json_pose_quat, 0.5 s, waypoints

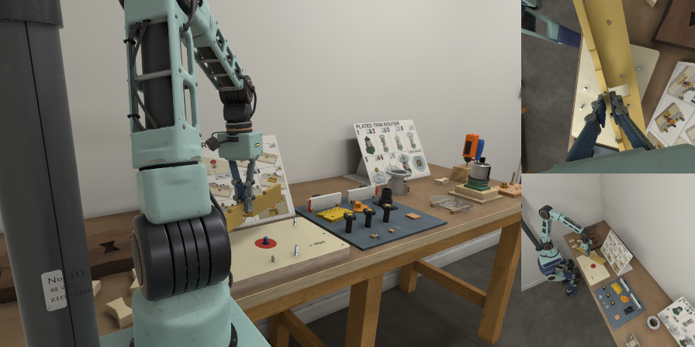R 357 -268 154, -9 -4 -100, 88 47 -10, 11. Base. Camera -373 118 474, 83 -49 -28, -50 -86 2
{"arm": {"position": [0.357, -0.268, 0.154], "rotation": [0.026, -0.512, -0.857, 0.041], "gripper": 0.011}, "base": [0.000, 0.000, 0.000]}

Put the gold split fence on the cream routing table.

{"arm": {"position": [0.386, -0.336, 0.125], "rotation": [-0.002, -0.695, -0.719, 0.003], "gripper": 0.000}}
